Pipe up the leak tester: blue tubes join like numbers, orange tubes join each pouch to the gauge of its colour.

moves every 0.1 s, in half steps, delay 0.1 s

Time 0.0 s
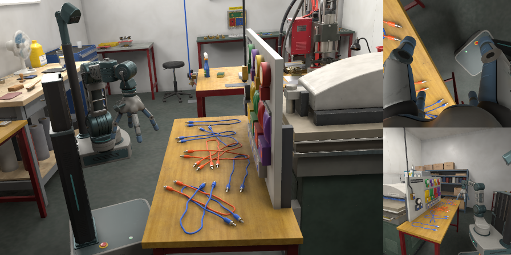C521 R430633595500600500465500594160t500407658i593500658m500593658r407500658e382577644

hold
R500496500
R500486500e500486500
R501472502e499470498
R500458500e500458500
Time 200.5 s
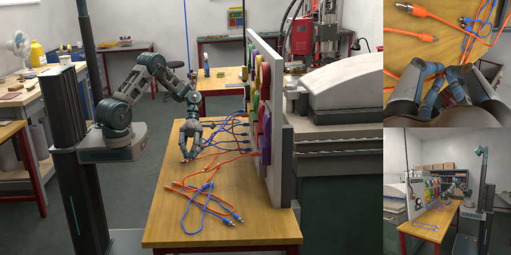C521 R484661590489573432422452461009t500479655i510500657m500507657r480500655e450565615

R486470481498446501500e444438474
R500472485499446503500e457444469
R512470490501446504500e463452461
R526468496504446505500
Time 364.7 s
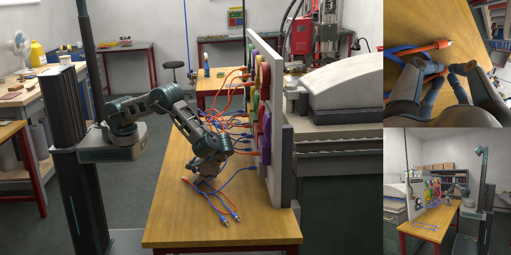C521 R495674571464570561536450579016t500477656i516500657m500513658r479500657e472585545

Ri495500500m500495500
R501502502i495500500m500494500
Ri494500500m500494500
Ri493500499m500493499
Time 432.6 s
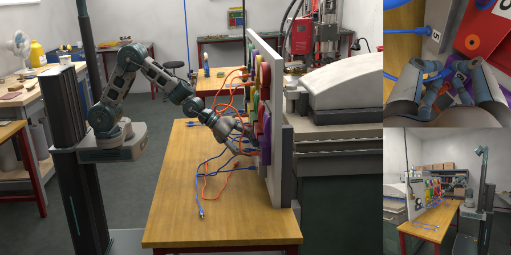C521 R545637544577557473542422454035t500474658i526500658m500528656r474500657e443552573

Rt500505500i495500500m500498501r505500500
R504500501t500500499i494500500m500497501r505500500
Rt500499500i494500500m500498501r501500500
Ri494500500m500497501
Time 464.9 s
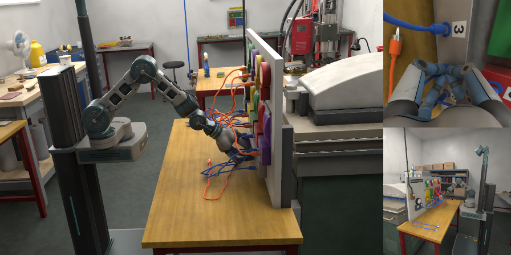C521 R548660577578562496540445427005t500483655i509500657m500506657r484500654e451565579

hold
R521496500
R508498500
R500500500
R496500499
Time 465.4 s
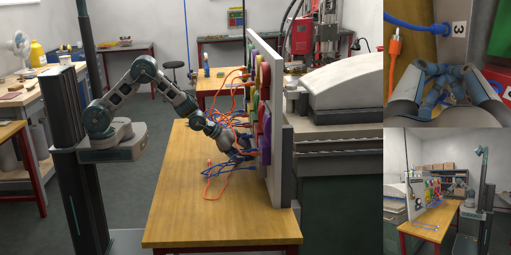C521 R548660577579561496539444427005t500483655i509500657m500506657r484500655e451565580

hold
hold
Rt500530479i453500453m500455453r542500463
Rt500523486i464500468m500465468r533500475
Rt500508496i490500490m500492490r513500493
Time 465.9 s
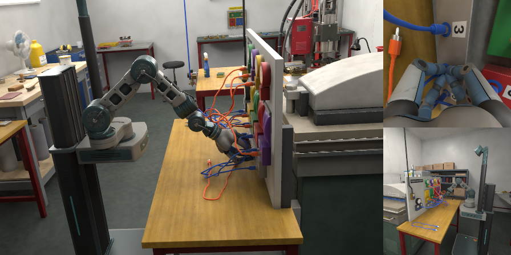C521 R548660577580560496539444427005t500483655i509500657m500506657r484500655e451565580

Rt500496502i511500500m500514500r495500502
Rt500494503i513500501m500518501r492500503
Rt500493503m500519503r491500503
Rt500494503m500516503r491500504
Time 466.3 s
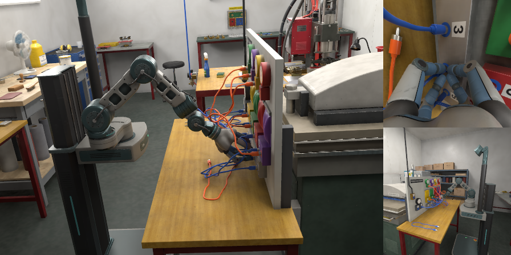C521 R548659577580560496538444427014t500481656i516500656m500514655r483500655e450564580

Ri506500502m500512502r492500503
R502500499t500493500i510500501m500515501r490500501
R489496499t500496499i510500501m500515502r491500500
R475492500501500502500t500498499i510500501m500514502
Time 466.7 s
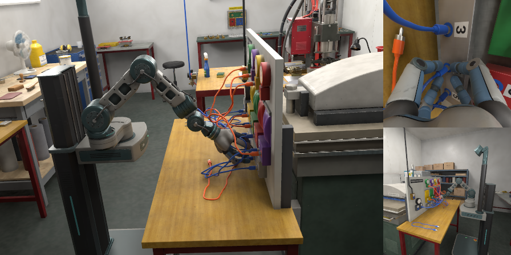C521 R547660577579561496539444427032t500474659i522500657m500525656r474500659e450564580

R449486505501500504500i504500501e455476504
R428478512500498508500t500501500i499500500m500504501e435464506
R407468518501498510500t500501500m500501501r499500500
R398462521502498512500m500499501r501500500
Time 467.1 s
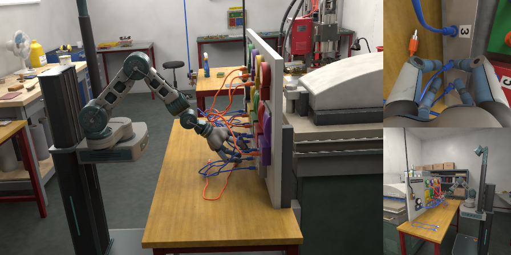C521 R537658578578562496541444427045t500472658i530500658m500536658r468500658e442560581

R390456515502500512500i498500499m500498500
R385452508502502512500m500498500r502500500
R394448497502500512500i499500500m500495499r503500499
R406450475502500514500m500495499r503500499
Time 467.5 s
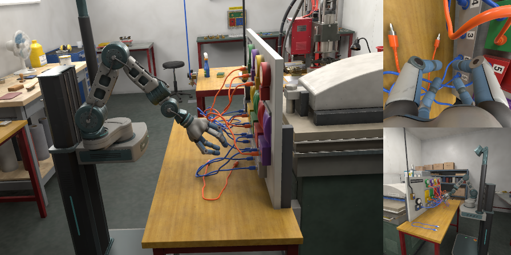C521 R515649582572569496546448428042t500472658i528500657m500533658r469500658e422549583

R423462440502500514500m500496499
R441478412502500514500r502500500
R465500394502500514500
R483514386502500512500m500499500
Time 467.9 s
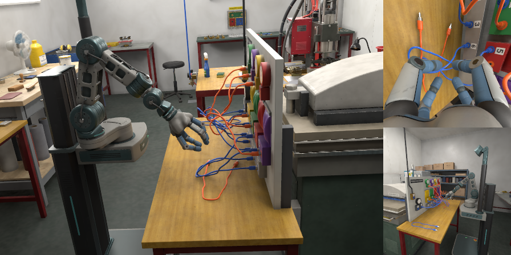C521 R498641571566575497550453427037t500472658i528500658m500529657r472500657e403543580

R496530388499500511500
R506540391499500511500
R517548398501500510500e551534440
R522552409500500508500
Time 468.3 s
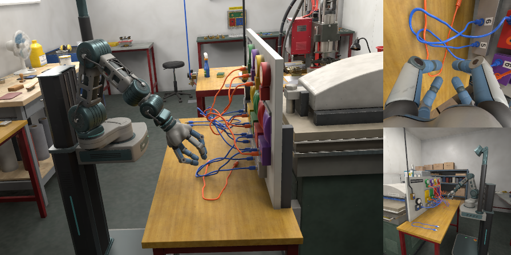C521 R497647548559581497554458427036t500472658i528500658m500528657r473500658e409546570

R523550426500500506500
R525542444499500504500
R520532462499502504500
R513522475499502503500
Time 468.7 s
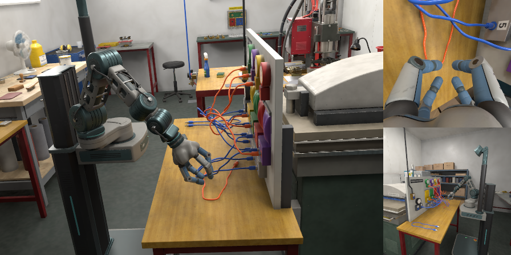C521 R501657531555584499557462427036t500472658i528500658m500528657r473500658e420554558

R507512487
hold
hold
hold
